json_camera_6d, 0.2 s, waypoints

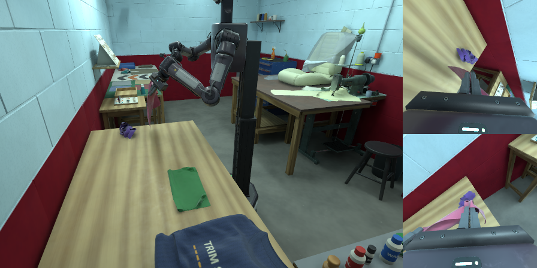R -316 -382 1554, -71 69 16, 12 -10 99, 2. L -312 -251 1369, -63 61 49, -62 -77 16, 2. Base. Camera 1463, 0 -91 -42
{"right": {"position": [-0.316, -0.382, 1.554], "rotation": [-0.697, -0.717, 0.012, 0.123, -0.103, 0.987], "gripper": 0.002}, "left": {"position": [-0.312, -0.251, 1.369], "rotation": [-0.477, 0.199, -0.856, -0.617, -0.770, 0.165], "gripper": 0.002}, "base": [0.000, 0.000, 0.000]}

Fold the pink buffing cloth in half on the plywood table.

{"right": {"position": [-0.317, -0.370, 1.560], "rotation": [-0.696, -0.717, 0.042, 0.160, -0.098, 0.982], "gripper": 0.002}, "left": {"position": [-0.310, -0.258, 1.363], "rotation": [-0.482, 0.082, -0.872, -0.583, -0.774, 0.249], "gripper": 0.000}, "base": [0.000, 0.000, 0.000]}
